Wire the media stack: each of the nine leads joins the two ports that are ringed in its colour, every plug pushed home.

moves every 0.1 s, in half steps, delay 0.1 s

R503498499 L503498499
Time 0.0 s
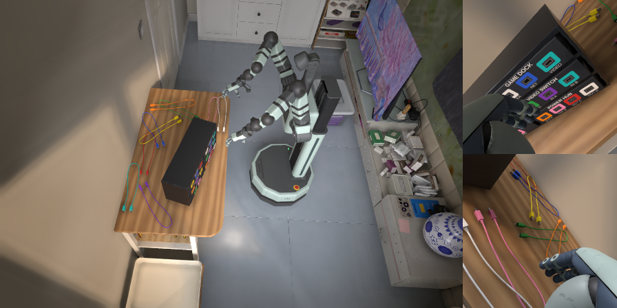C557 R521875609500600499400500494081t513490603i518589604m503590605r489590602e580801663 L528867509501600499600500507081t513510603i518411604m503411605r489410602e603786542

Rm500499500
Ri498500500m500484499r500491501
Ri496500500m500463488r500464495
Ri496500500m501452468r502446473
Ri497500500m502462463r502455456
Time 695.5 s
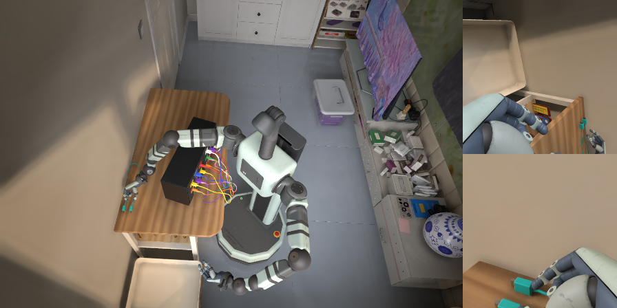C557 R381902431498566425400500502014t513521604i513558605m505536563r492534556e444815476 L486869339435483574547414521015t512480605i513441606m506463562r492466555e586815331

R502528475
R502528486500498500500
R501522496
R502518501
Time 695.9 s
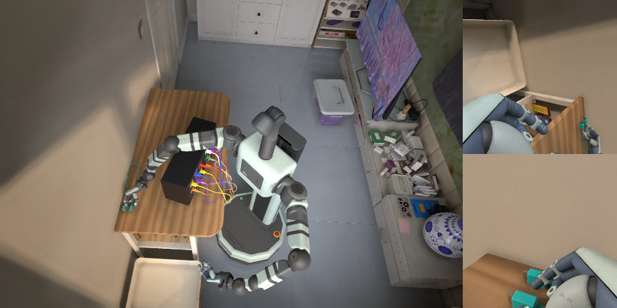C557 R381909426499566425400500501014t513521604i513558605m505536563r492534556e445823473 L486869339435483574547414521015t512480605i513441606m506463562r492466555e586815331

R502510501
R504506501
hold
R502498501
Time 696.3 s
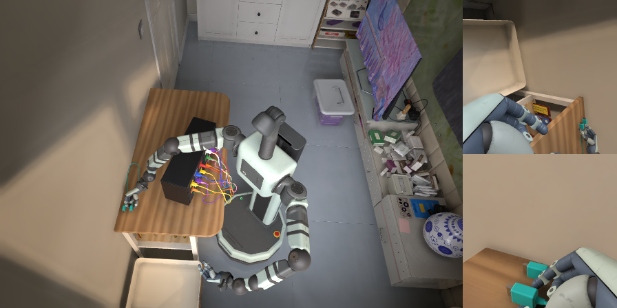C557 R381911426499566425400500501014t513521604i513558605m505536563r492534556e445825472 L486869339435483574547414521015t512480605i513441606m506463562r492466555e586815331

hold
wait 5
R503496503t500503500i500496500
R504494506500502500500t500505500i500495500
Ri500495500
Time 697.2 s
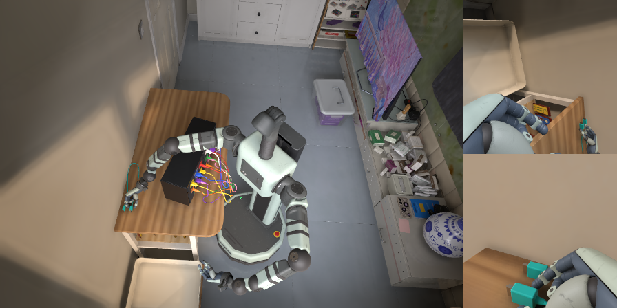C557 R381911426499566425400500501012t513522604i513556605m505536563r492534556e445825473 L486869339435483574547414521015t512480605i513441606m506463562r492466555e586815331

Rt500504500i501494500
Rt500504500i501495500
Rt500504500i501494500
Rt499504500i500494500
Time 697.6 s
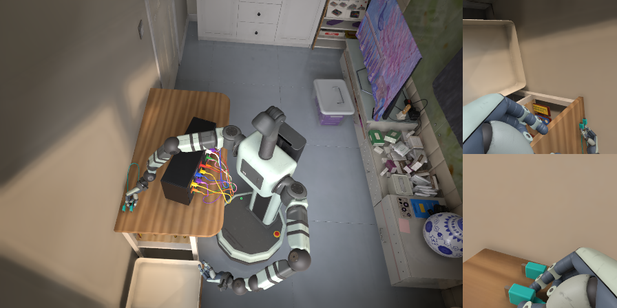C557 R382910427499566425400500502004t513526605i513550606m505536563r492534556e445824473 L486869339435483574547414521015t512480605i513441606m506463562r492466555e586815331

Rt500503499i500495498m500500499
Rt500509497i501490496m500500498r500500498
Rt502514494i503486493m500500497
R502496501t502515494r500500497
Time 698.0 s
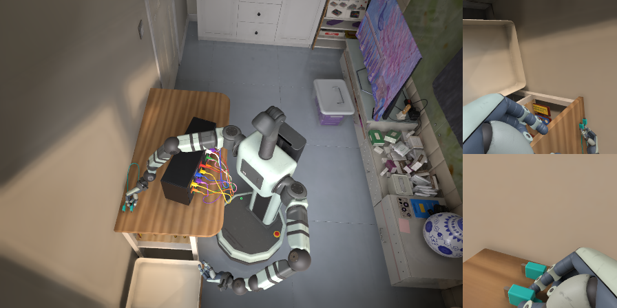C557 R382910427499566425400500502003t513527605i513548605m505536561r492534555e445824473 L486869339435483574547414521015t512480605i513441606m506463562r492466555e586815331

R502490501t502516495i503486495m500500497
R502480501i502486495m500500497r500500498
R502472501r500500498
R502460501i501484494m500500497r500500498
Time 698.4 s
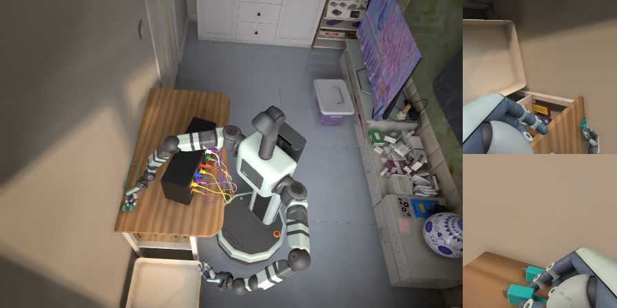C557 R382908427499566425400500502001t513529604i515549606m505536558r492534552e444822473 L486869339435483574547414521015t512480605i513441606m506463562r492466555e586815331

R503454503
R502462501t502514495m500500497r500500498
R502474501
R502486501
